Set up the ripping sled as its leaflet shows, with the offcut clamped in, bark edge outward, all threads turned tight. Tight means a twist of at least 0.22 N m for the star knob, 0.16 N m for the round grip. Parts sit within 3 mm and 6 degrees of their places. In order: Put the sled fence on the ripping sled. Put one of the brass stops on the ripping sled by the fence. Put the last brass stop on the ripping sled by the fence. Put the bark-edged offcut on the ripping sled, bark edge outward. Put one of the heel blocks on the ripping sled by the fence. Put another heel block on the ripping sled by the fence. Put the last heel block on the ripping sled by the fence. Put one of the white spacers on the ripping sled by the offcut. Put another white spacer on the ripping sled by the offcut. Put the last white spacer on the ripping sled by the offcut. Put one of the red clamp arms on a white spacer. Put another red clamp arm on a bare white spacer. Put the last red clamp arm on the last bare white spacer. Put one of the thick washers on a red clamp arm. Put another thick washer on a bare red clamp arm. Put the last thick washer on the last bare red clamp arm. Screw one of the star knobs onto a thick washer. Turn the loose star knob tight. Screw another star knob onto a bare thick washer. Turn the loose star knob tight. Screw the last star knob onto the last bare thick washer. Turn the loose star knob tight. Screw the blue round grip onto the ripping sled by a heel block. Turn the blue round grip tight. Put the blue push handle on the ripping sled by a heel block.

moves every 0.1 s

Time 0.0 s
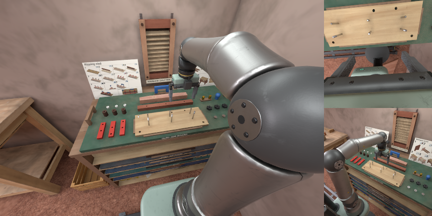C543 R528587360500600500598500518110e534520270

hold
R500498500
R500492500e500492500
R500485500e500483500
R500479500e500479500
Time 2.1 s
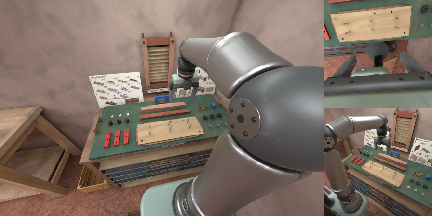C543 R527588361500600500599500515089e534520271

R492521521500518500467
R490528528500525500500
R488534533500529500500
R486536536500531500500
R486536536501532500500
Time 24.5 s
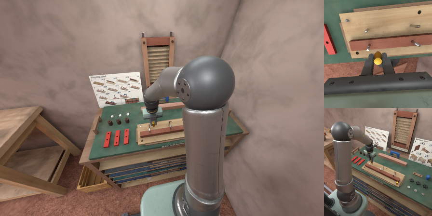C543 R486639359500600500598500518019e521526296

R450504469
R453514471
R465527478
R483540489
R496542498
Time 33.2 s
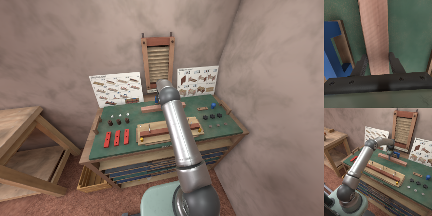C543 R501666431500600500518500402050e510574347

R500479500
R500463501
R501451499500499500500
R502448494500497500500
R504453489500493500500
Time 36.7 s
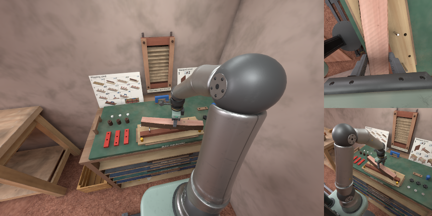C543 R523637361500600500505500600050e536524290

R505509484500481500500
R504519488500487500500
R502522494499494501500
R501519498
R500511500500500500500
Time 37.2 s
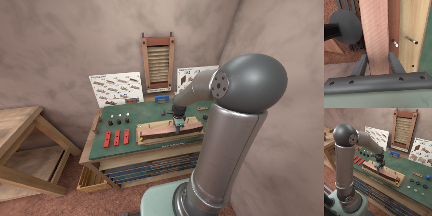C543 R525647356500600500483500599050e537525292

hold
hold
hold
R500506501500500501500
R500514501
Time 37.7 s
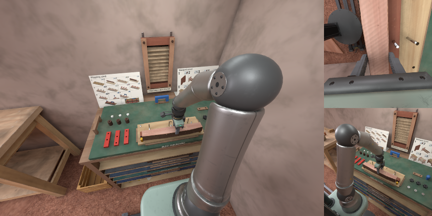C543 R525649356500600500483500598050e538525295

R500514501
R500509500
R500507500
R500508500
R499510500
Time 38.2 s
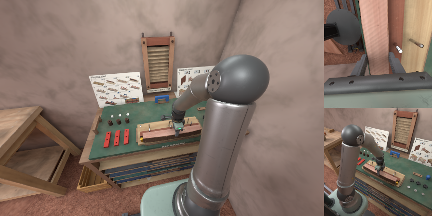C543 R525656356500600500483500598050e538527300

R500511500
R500509501
R500505502
R499503502
R499502502
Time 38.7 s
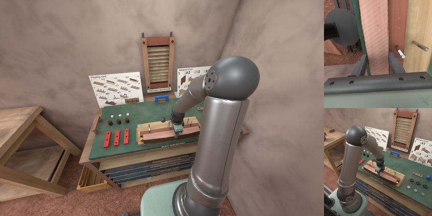C543 R525661357500600500482500598050e539529305

hold
hold
R500501501501500500511
hold
hold
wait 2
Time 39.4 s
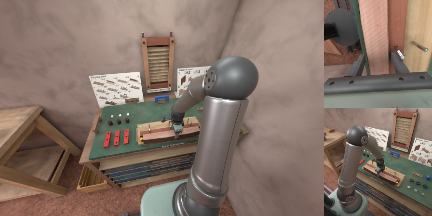C543 R525661357500600500482500598061e539529305

hold
R500500500
hold
R500496500
R500487500
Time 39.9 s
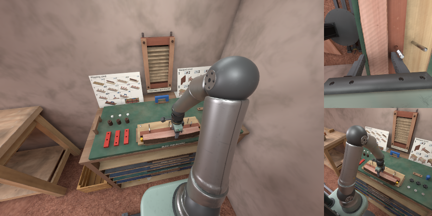C543 R525660357500600500482500598061e539529304

R500477500
R500468500
R500468500
R500474499
R500484500
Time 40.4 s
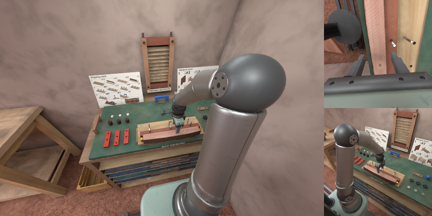C543 R525645357500600500482499598061e537524293

R500493500
hold
hold
B500504500
B500514500
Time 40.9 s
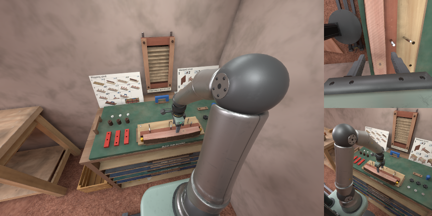C543 R524644357499600500482500598061e537524291

B500529500
B500543500
B500553500
B500557500
B501556500
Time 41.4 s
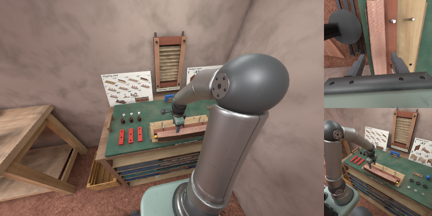C543 R525644357500600500482500598061e540524292

B501550500
B500539500
B500526500
B500511500
hold
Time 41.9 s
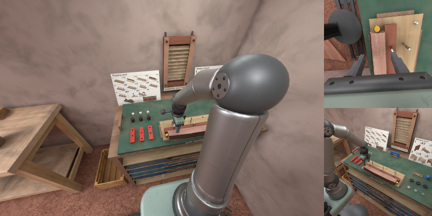C543 R525644357500600500482500598061e537524291

hold
R494500505500505500500 B500501500
R486501511500512500500
R478501519500520500500
R471501526500526500500
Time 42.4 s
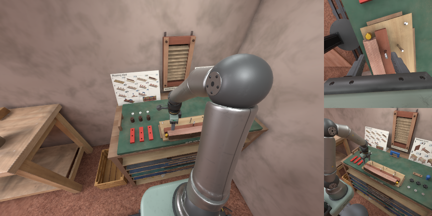C543 R517644364500600500505500600061e536526296

R465501529500530500500
R463502531500533500500
R463502532500534500500
R463502532500534500500
R463501531501534500500
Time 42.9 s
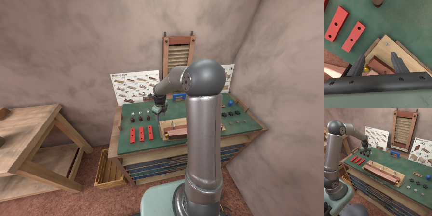C543 R497645381500600500563500578061e527533311

R463501532501534500500
R462502532500533500500
R463503531500533500500
R467505528501531500500
R473509523501528501500
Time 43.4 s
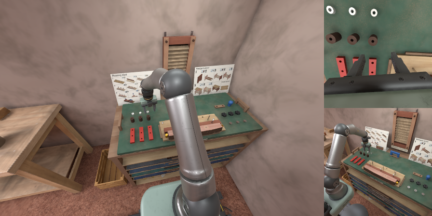C543 R478647397501600500596499527061e513544324

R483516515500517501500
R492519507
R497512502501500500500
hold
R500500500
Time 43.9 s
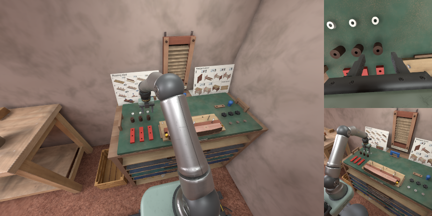C543 R474653400500600500598500518061e508550329

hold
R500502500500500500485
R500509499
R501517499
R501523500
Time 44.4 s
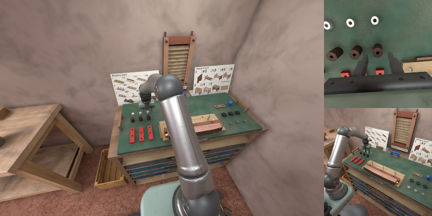C543 R474658400500600500598500518046e508551330

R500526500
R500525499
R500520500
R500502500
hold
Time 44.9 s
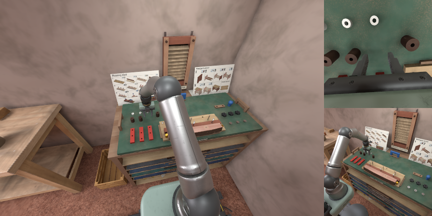C543 R474663400500600500598500518046e507554332

hold
hold
hold
R500491500
R502482501
R513477506
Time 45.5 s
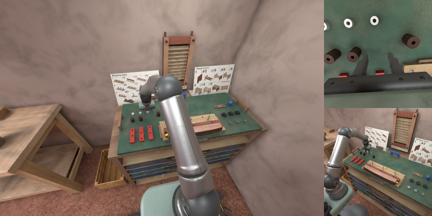C543 R475659400500600500598500518046e508552331

R525478512
R536487518
R539496519
R532500516
R522500511
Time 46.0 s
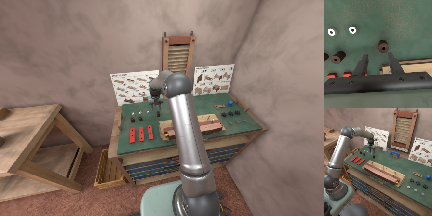C543 R492653408500600500598500518046e516551332

R511500505
R504501502
hold
hold
R499509500
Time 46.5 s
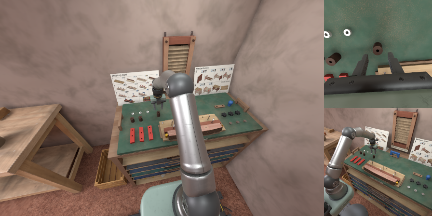C543 R495653410500600500598500518046e517552333

R499518499499500500500
R500524500
R500525500
R500524500
R500520500
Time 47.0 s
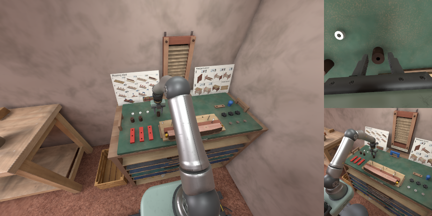C543 R495666410500600499598500518046e516557338

R500511500
R500503500
hold
hold
R500500500500500500460
R500500500500500500460
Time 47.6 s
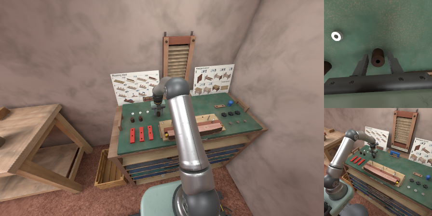C543 R495668410500600499598500518031e516558338

R500500500500500500469
hold
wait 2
R500498500
R500491500
R500481500
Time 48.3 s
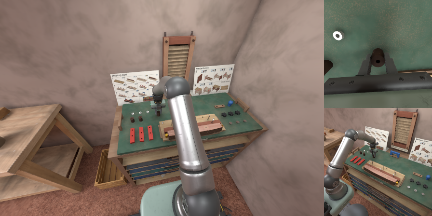C543 R495665410500600499598500518029e516558338

R502468500
R506457499
R519455497
R534460495
R548474493
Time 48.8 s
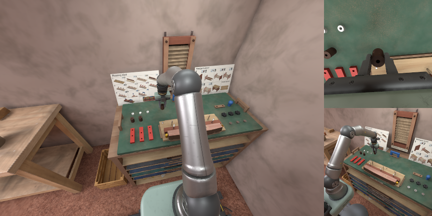C543 R506644408500600500598500518029e522547330

R555488491
R558497490
R559500490
R559500490
R558500491
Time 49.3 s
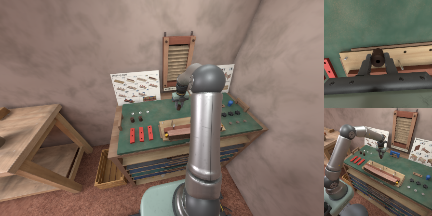C543 R538642403500600500598500518029e535541324

R559500491
R559500491
R559500490
R559500490
R559500491
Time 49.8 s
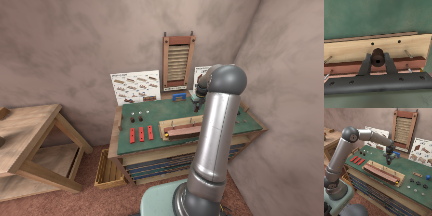C543 R571642397500600500598500518029e548540321

R557500491
R553501491
R547502492
R531508495
R515513498
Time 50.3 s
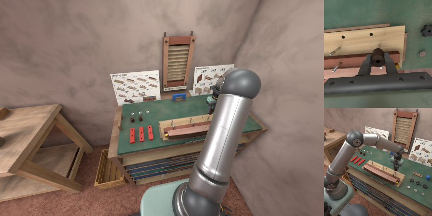C543 R594645394500600499598500518029e560543321

R505510500
hold
hold
hold
R499504500
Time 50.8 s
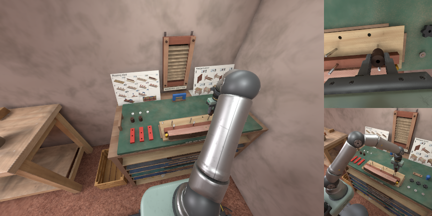C543 R595647394500600500598500518029e561545322

R499509500501500500500
R500511500
R500511500
R500516500
R500523500
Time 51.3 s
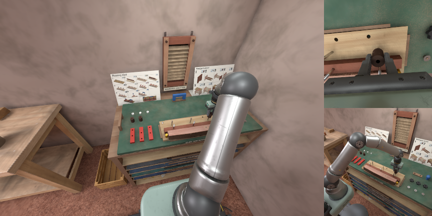C543 R595654394500600500598500518029e562546324

R500525500
R500523500
R500516500
R500510500
R500505500
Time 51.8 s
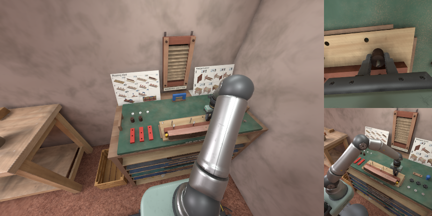C543 R595663394500600500598500518029e563551328

hold
hold
R500501500500500500517
hold
hold
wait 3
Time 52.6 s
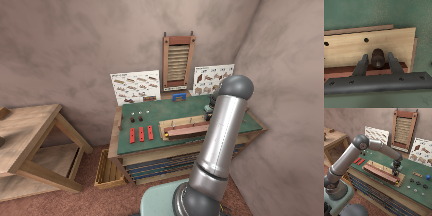C543 R595664394500600500598500518046e563551328

R500495500
R500486500
R499473500
R496459500
R482459500
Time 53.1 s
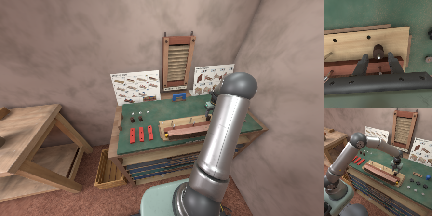C543 R594652394500600501598500518046e561546323

R460471501
R444486502
R439495502
R438500501
R437501502
